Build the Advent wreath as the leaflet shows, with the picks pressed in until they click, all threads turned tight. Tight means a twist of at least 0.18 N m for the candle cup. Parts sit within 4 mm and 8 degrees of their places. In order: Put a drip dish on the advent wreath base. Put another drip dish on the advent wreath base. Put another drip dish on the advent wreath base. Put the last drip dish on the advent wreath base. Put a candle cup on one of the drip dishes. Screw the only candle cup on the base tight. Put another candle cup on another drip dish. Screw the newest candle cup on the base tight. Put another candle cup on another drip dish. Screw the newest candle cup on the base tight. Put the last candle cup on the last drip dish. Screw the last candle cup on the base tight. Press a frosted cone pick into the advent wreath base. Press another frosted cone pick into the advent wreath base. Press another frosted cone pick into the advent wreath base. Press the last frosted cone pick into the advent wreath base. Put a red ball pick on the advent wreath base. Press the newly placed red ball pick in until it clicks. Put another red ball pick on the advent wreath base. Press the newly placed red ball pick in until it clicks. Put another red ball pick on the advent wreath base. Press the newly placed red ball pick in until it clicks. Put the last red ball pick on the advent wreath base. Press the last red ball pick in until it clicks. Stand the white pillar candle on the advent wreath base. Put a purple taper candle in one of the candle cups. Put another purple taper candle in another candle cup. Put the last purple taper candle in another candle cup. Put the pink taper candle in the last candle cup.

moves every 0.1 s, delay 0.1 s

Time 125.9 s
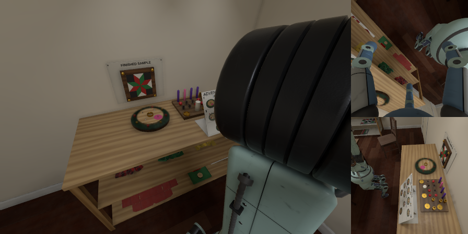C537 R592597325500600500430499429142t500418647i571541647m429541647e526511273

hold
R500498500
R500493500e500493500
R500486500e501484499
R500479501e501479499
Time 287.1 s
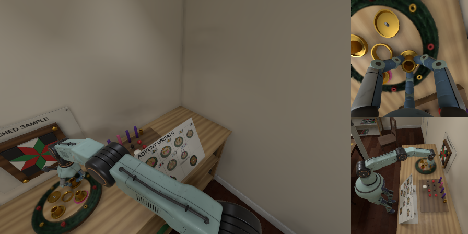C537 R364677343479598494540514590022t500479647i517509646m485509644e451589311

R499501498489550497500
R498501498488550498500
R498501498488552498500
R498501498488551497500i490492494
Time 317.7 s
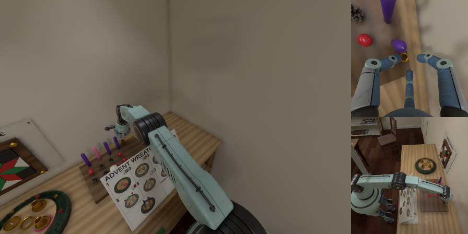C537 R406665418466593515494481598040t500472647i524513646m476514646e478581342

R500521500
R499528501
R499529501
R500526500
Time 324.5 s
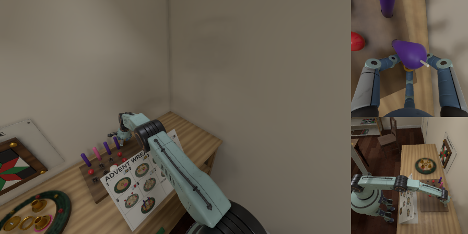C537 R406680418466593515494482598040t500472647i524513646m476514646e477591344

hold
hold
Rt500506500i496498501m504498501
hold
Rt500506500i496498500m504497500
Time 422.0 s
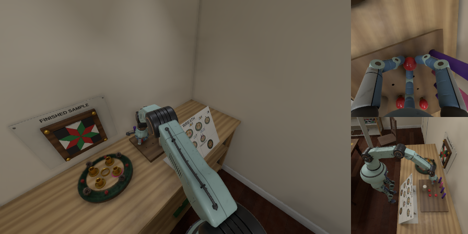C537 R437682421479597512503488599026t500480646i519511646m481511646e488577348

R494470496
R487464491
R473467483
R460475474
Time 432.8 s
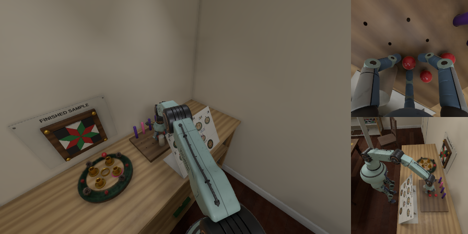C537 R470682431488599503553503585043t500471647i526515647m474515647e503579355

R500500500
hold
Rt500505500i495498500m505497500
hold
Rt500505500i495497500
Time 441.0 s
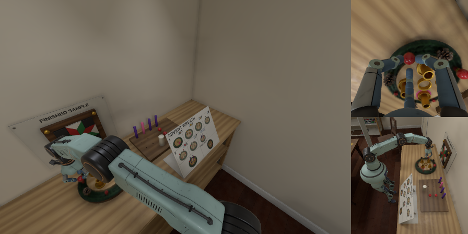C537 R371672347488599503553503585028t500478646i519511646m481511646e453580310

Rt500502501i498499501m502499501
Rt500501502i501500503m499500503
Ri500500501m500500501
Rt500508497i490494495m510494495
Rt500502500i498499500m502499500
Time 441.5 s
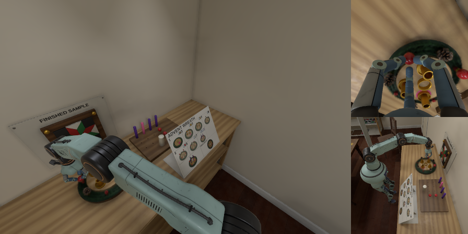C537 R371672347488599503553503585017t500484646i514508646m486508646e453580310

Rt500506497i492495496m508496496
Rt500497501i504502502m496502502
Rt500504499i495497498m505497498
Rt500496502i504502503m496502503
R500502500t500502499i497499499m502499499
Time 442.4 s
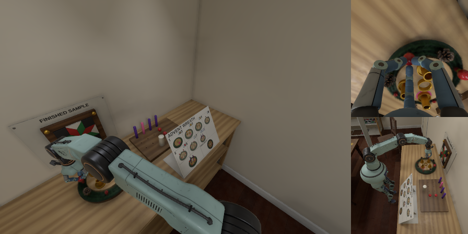C537 R371673347488599503553503585013t500485646i513507646m488507646e452581310

R500506500i501501501
R500507500t500499501i501501501
R500508500
Rt500498501
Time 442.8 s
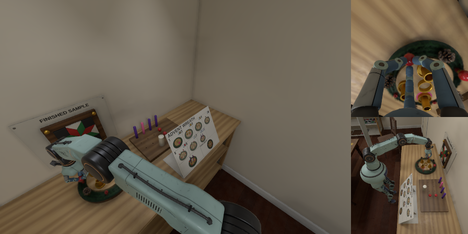C537 R370674347487599504553504585014t500486646i514508647m487508646e452582310

hold
Rm499500500
hold
R500506501t500491501i506503500m493503500
R501497501t500480502i514508500m484508501
R504486503t500478501i516509499m483509500
R514475512500501499500t500488500i510506500m491505500
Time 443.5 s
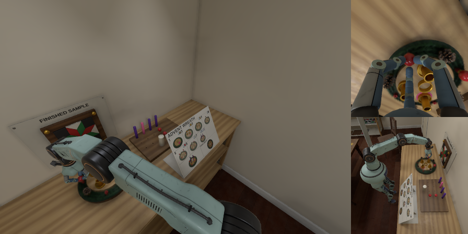C537 R372673347488599503553504585035t500473647i521512647m478512647e453579310

R527473522499502499500t500500499i502502500m499501500
R539479532499502497500t500505500i498499500
R546488538498503494500
R548496540497503493500
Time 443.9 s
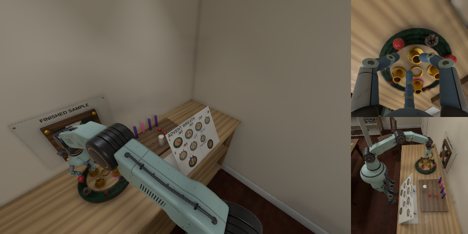C537 R384663358491600503555503583045t500469647i527516647m473515647e461568317

R547499540498503493500
R546499538499503495500
R542500534499503497500
R532501526
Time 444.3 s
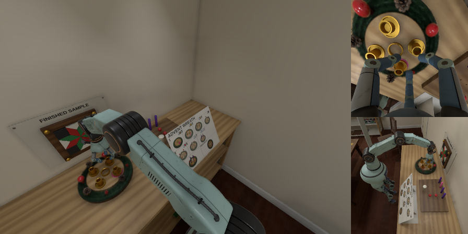C537 R402663373499600500559501581044t500470647i526515646m474515647e467566323

R521501517500501499500
R510500508
hold
R500500500
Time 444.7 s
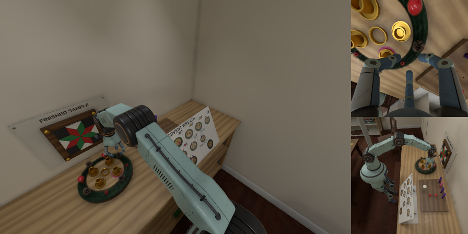C537 R412663381500600499561501580044t500470647i526515646m474515647e471564328

hold
hold
B500497500
B500491500
B500484500
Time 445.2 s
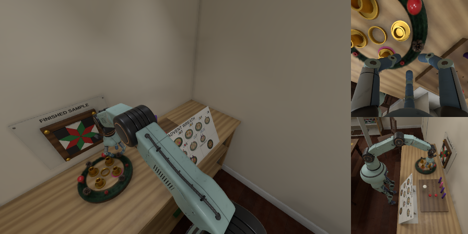C537 R413663381500600499561500580044t500470647i526515646m474515647e471564328

B500478500
B500473500
B500469500
B500467500
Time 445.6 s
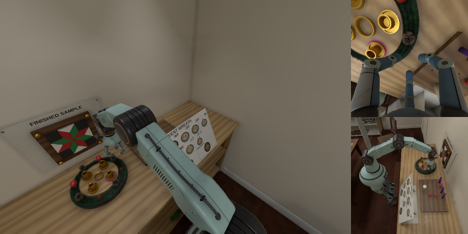C537 R413663381500600499561500580044t500470647i526515646m474515647e470564327

B499466500
B499466500
B500467500
B500470500
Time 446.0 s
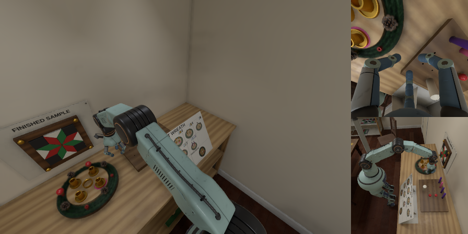C537 R412663381500600499561500580044t500470647i526515646m474515647e470564326

B500474500
B500479500
B500485500
B500491500
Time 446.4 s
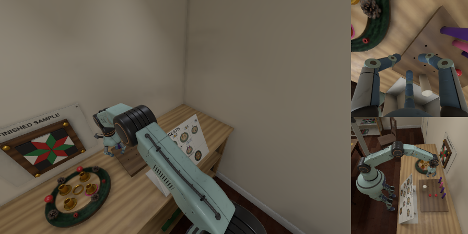C537 R412663381500600499561501580044t500470647i526515646m474515647e470564327

hold
hold
R506499505 B500500500
R515498512
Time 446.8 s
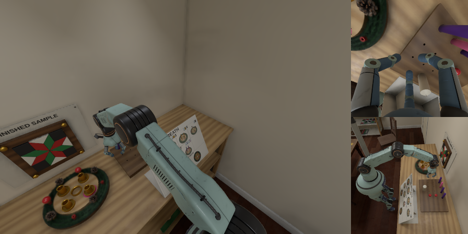C537 R413663381500600499560500580044t500470647i526515646m474515647e472564328

R525496520500501500500
R532495526500503500500
R538494531500503500500
R542494535500503500500
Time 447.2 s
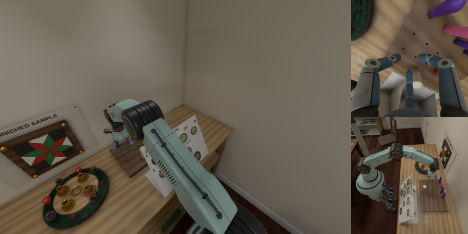C537 R426661392500600499563501578044t500470647i526515646m474515647e479561333

R544495536501503500500
R544498535501503500500
R542505533500503499500
R537514530500502499500
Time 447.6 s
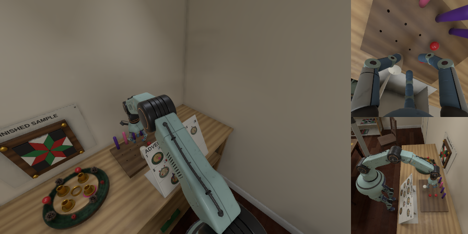C537 R443660406499600500566500575044t500470647i526515646m474515647e486561339

R526524523
R516529514501501500500
R507527505
R502520501
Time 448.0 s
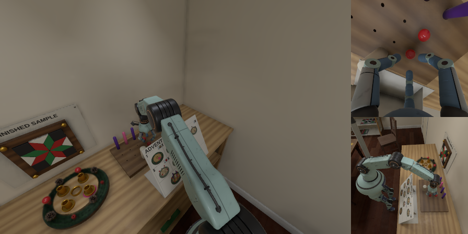C537 R453671414500600500567500574044t500470647i526515646m474515647e491569346

R500511500
hold
hold
hold
R500508500
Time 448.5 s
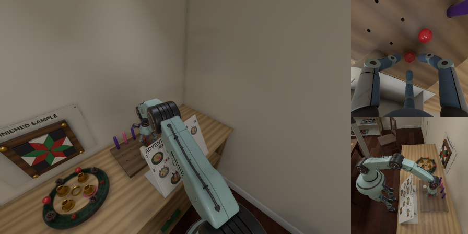C537 R453674414500600500567500574044t500470647i526515646m474515647e490571347

R500516501
R500519501
R500516500
R500509500
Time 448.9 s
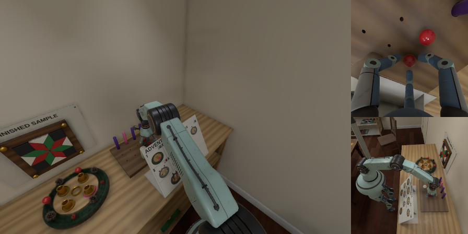C537 R453679414500600500567500574044t500470647i526515646m474515647e490574348

hold
hold
Rt500506500i496498500m505498500
hold
Rt500506500i496498500m505497500
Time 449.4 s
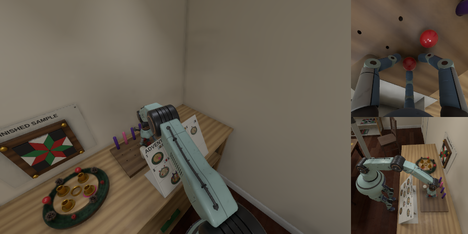C537 R453682415500600500567500574039t500473647i524514646m476514647e490576348

Rt500506500i496498500m505497500
Rt500506500i496498500m505497500
Rt500506499i496497500m505497499
Rt500500499i499499500m500499499
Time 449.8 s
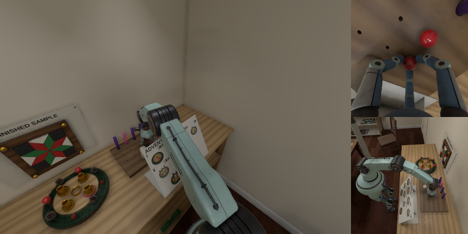C537 R453682415500600500567500574029t500479647i520512647m480512648e490576348

Rt500506497i494496497m508495496
Rt500511495i488493494m514491493
hold
R500499500m513492494
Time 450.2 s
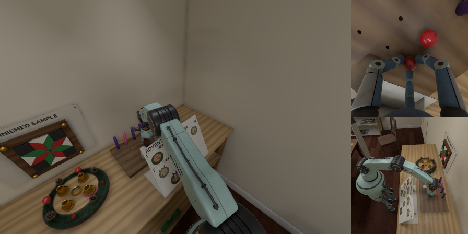C537 R453682414500600500567500574027t500480647i519511646m481511647e490576348

R500491500
R500480500
R499467498m512492494
R497458495
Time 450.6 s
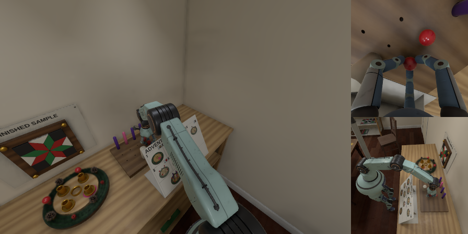C537 R453677414500600500567500574027t500480647i519511646m481511647e490573347

R492451486499497500500
R486451477499493500500
R478460466500488500500t500511496i488494495m513492494
R472473457500484499500t500512495i487493494m514491493
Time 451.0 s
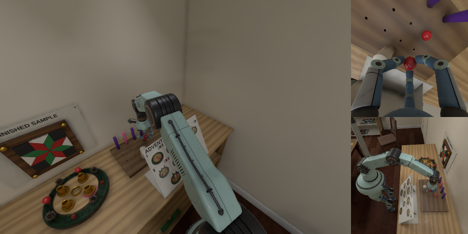C537 R450658409500600500564500577027t500480647i519511646m481511647e491559340

R469485451500482499500t500511496i488493495m513491494
R468495450499482500500
R467502449499482500500t500510496i489494495m512492494
R467506450499482500500
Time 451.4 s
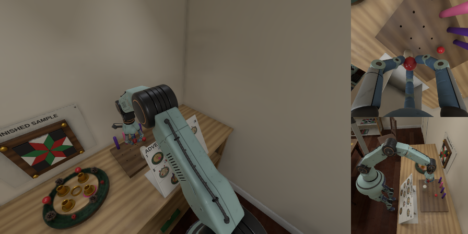C537 R435650386500600500539500592027t500480647i519511646m481511647e485546326

R467507448499482500500
R467507449500482500500i488493494
R467507450500482500500i489493495
R467507449499482500500
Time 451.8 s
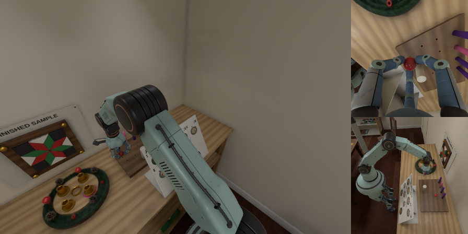C537 R423653367500600501516499599027t500480647i519512646m481511647e479544318

R468507449499482500500i489494495
R467508449500482501500
R467507449500482501500
R467507448499482500500
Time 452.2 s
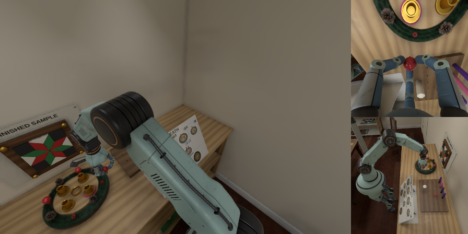C537 R409656344500600501489499599027t500480647i519512646m481511647e472545308

R468507450499482500500m513491494
R468510450499482500500m512492494
R468512451500483501500
R470515453500485501500
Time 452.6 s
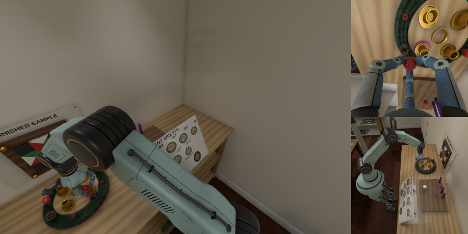C537 R393660319501600500459500591027t500480647i519512646m481511647e461550296

R476518462500490500500
R483521474499496500500m513491494
R491522487m512492495
R497519496500500501500
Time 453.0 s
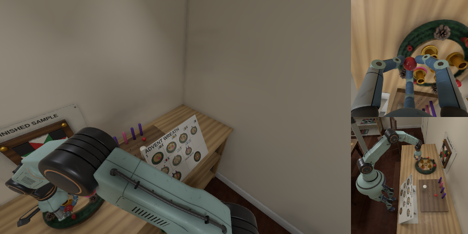C537 R384667305501600500448500585027t500480647i519512646m481511647e456557291

R500511500m512492494
R501504500
hold
hold
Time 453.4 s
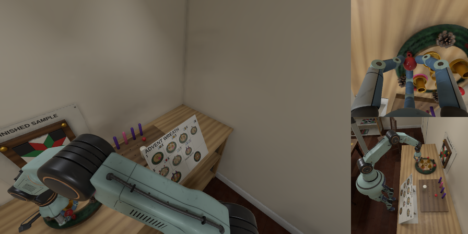C537 R384672304500600500448500585027t500480647i519512646m481511647e454560290

hold
R501501500
R501502500
R501502500
R500503500
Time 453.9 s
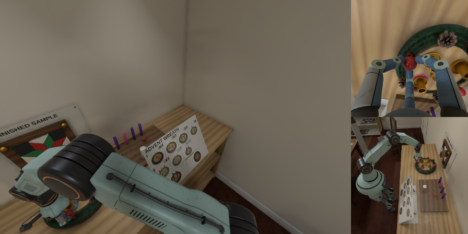C537 R384673304500600500448500585027t500480647i519512646m481511647e454560290

R500503500
hold
R500501500
R500502500
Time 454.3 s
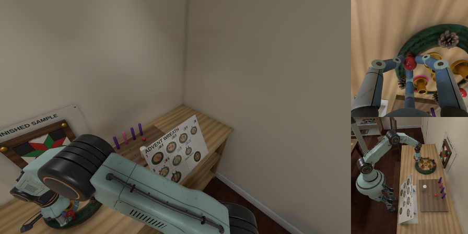C537 R384674304500600500448500585027t500480647i519512646m481511647e454560290

R500502500
R500502500
R500502500
R500502500
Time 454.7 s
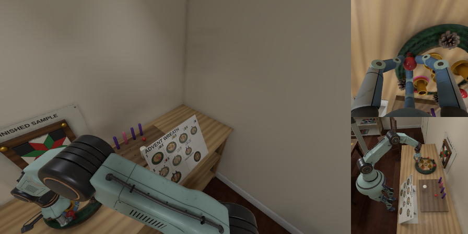C537 R384675304500600500448500585027t500480647i519512646m481511647e453561290

R500503500
R500505500
R500506501
R500506501
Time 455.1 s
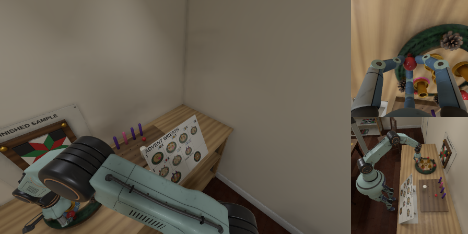C537 R384677304500600500448500585027t500480647i519512646m481511647e453562291

R500504500
hold
R500500500t500512495i487491493m515490493
hold
hold
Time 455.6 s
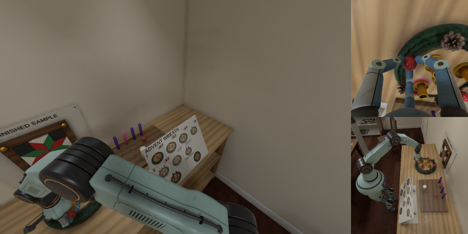C537 R384677304500600500448500585027t500480647i519511646m481511647e453562291

hold
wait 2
R500499500t500507498i492496497m508495497
R500498500t500501500i499500500m501499500
R500495500t500498500i502501500m498501500
